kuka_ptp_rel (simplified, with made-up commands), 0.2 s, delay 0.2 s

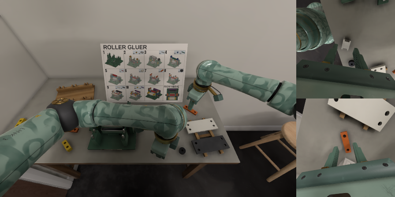R joints 80 38 -83 83 106 -100 30, 552 -226 48, 0 0 -100, -73 68 0, 40. L joints 73 4 -89 106 105 -119 25, 334 -52 55, 0 0 -100, 90 -43 0, 44. Torso joints 283. Base. Head 0 49. Camera 167 0 535, 66 0 -75, 0 -100 0

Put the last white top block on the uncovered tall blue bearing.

R: PTP_REL {A1 -1.60, A2 -0.33, A3 0.24, A4 -1.14, A5 -1.55, A6 1.95, A7 -1.60}
L: PTP_REL {A1 -2.87, A2 0.35, A3 -0.72, A4 -1.49, A5 -4.03, A6 1.49, A7 -2.46}
